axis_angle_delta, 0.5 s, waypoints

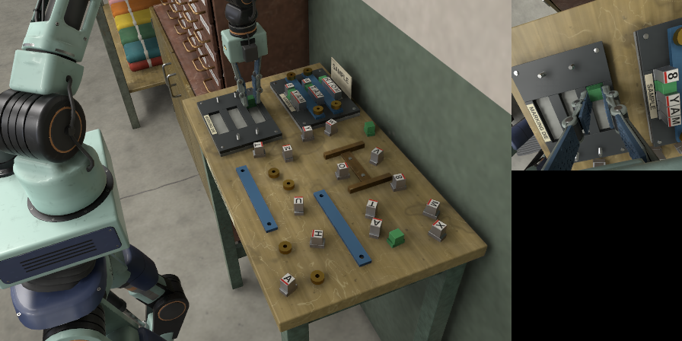R 465 314 907, -1 1 -100, 100 -1 -1, 20. Base. Camera 182 -706 1622, 19 71 -68, 94 -34 -9

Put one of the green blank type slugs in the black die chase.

position: 0.0 0.1 -0.5; gripper: 1.5
base: 0.0 0.0 0.0
